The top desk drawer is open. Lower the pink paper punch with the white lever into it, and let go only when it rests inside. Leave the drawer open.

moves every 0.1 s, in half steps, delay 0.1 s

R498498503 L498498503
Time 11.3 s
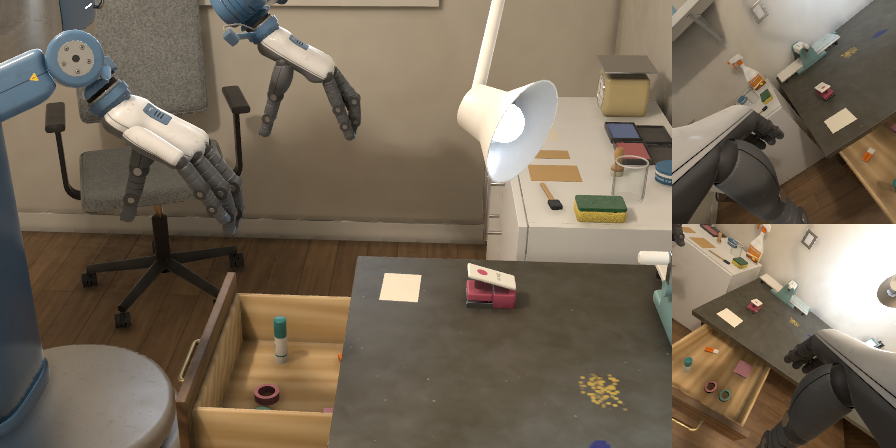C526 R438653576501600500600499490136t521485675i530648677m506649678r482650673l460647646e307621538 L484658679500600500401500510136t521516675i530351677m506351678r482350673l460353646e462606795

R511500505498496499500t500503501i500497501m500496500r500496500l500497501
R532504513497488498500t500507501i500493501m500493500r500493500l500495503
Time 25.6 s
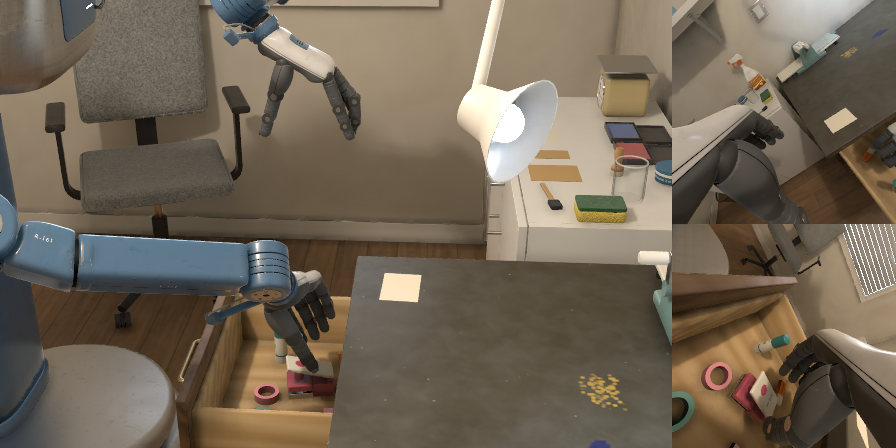C526 R483734613539592505487501599072t521520676i530613678m505613678r483614673l461617655e365648554 L483658679500600500401500510136t521516675i530351677m506351678r482350673l460353646e462606795

R500402500e509464467
R500404500
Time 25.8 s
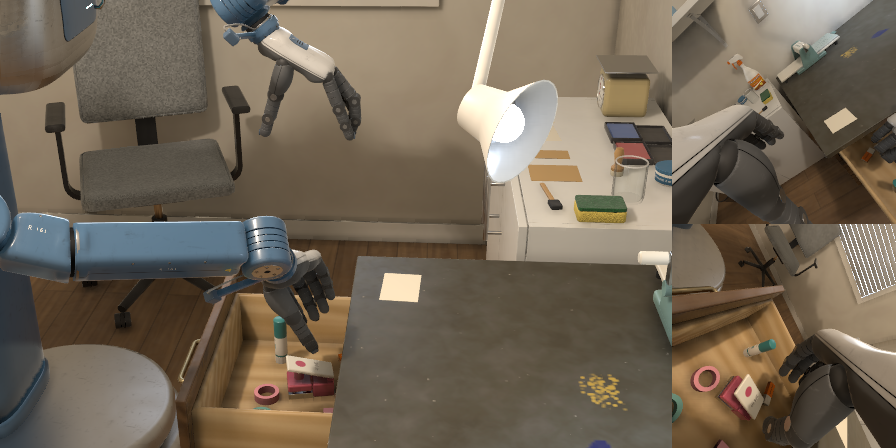C526 R483724613539592505486500599072t521520676i530613678m505613678r483614673l461617655e365644550 L484658679500600500401500510136t521516675i530351677m506351678r482350673l460353646e462606795

R500412503
R499428504
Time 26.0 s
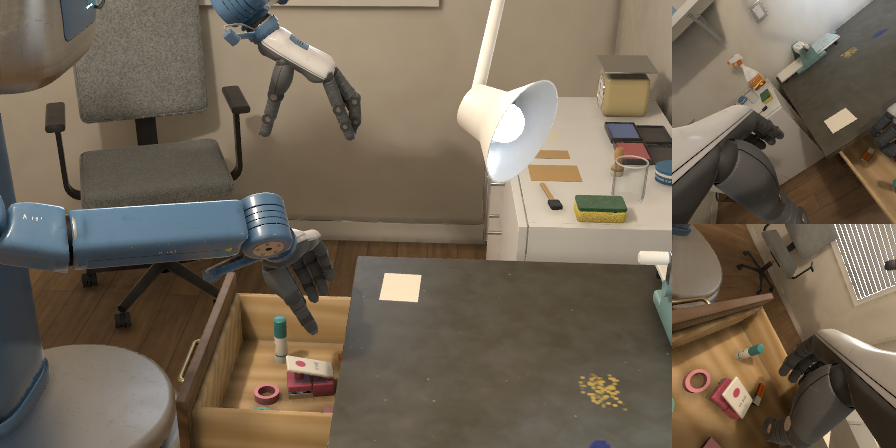C526 R484714613539592505486500599072t521520676i530613678m505613678r483614673l461617655e365641547 L484658679500600500401500510136t521516675i530351677m506351678r482350673l460353646e462606795

R499450502
hold
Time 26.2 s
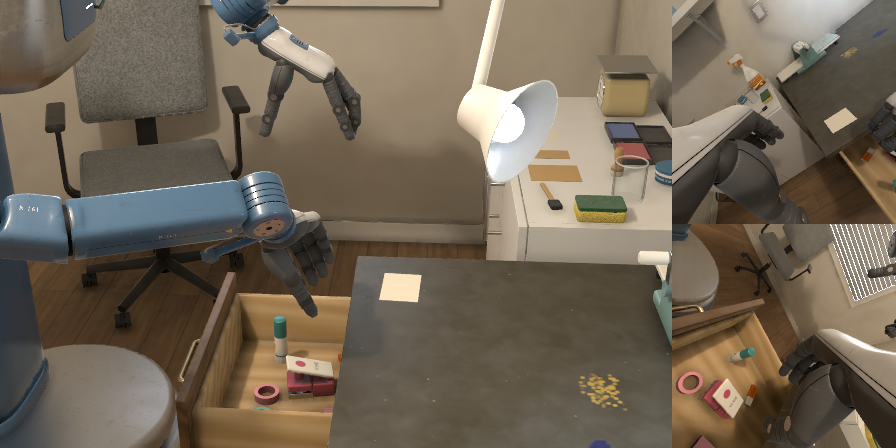C526 R483707613539592505486500599072t521520676i530613678m505613678r483614673l461617655e365639545 L484658679500600500401500510136t521516675i530351677m506351678r482350673l460353646e462606795

R499494502
hold
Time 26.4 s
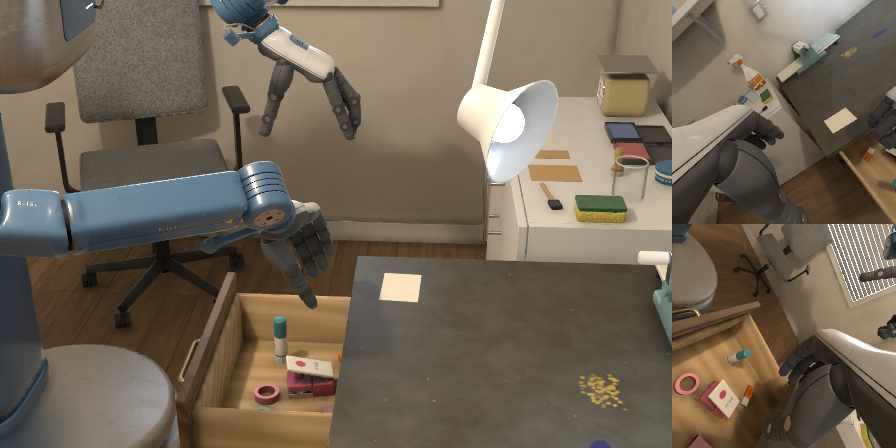C526 R483706613539592506486500599072t521520676i530613678m505613678r483614673l461617655e365639545 L484658679500600500401500510136t521516675i530351677m506351678r482350673l460353646e462606795

R499498502
hold
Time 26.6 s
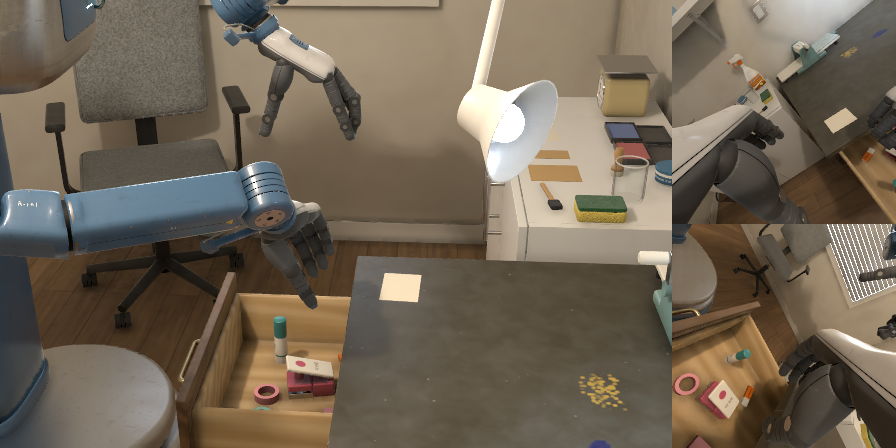C526 R484706613539592506486500599072t521520676i530613678m505613678r483614673l461617655e365639545 L484658679500600500401500510136t521516675i530351677m506351678r482350673l460353646e462606795

hold
R497498500
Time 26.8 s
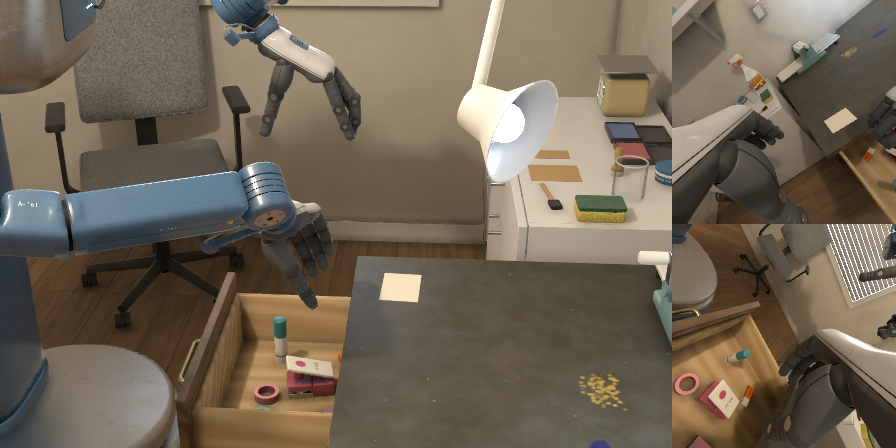C526 R484706613539592506486500599072t521520676i530613678m505613678r483614673l461617655e365639545 L484658679500600500401500510136t521516675i530351677m506351678r482350673l460353646e462606795

hold
hold
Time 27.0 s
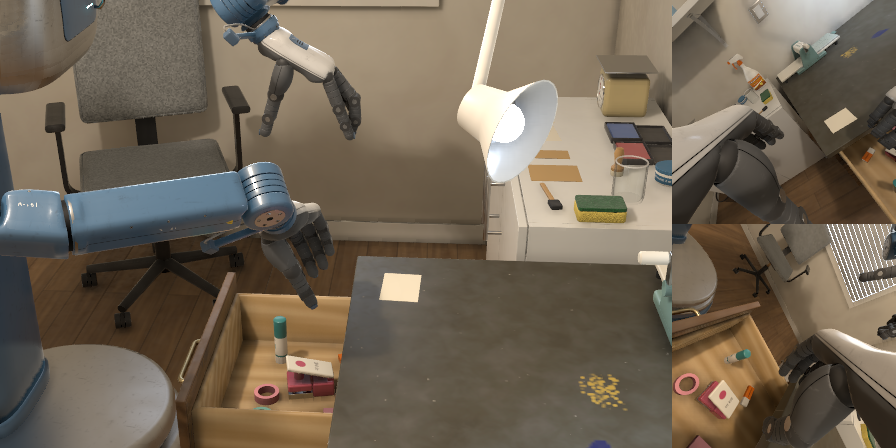C526 R483706613539592506486500599072t521520676i530613678m505613678r483614673l461617655e365639545 L484658679500600500401500510136t521516675i530351677m506351678r482350673l460353646e462606795

R499498502
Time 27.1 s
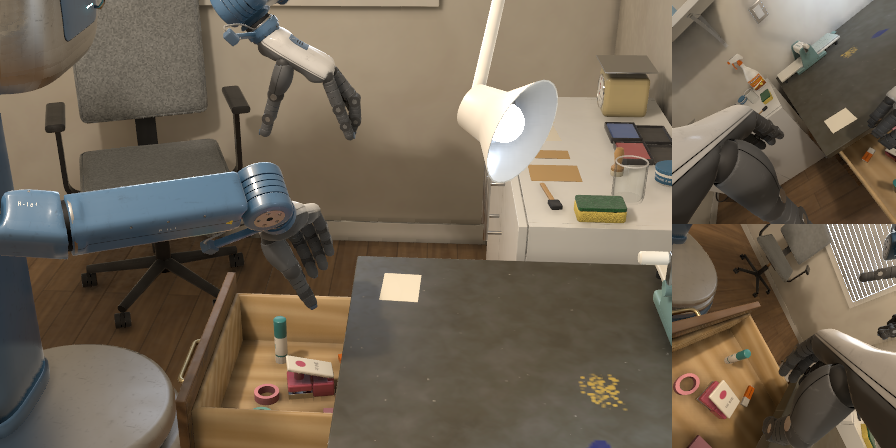C526 R483706613539592506486500599072t521520676i530613678m505613678r483614673l461617655e365639545 L484658679500600500401500510136t521516675i530351677m506351678r482350673l460353646e462606795

hold
hold
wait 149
done
